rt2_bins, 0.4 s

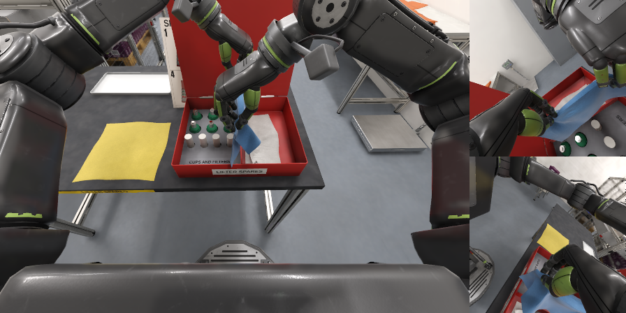R 357 -5 215, -1 0 -100, 1 100 0, 0, tips 16 43 122, 23 55 125, 4 55 125, -12 50 121, -28 52 109. L 528 -5 215, 0 0 -100, 1 100 0, 0, tips 16 -47 123, 28 -52 126, 4 -54 125, -13 -48 122, -27 -50 109. Base. Head 0 55. Camera 95 -2 471, 57 0 -82, 0 -100 0

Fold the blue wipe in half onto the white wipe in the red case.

0 128 128 128 128 128 128 255 128 128 128 128 128 128 128 128 128 128 128 128 128 128 128 128 128 128 128 128 128 254 128 128 128 128 128 128 128 128 128 128 128 128 128 128 128 128 51 128 128 128
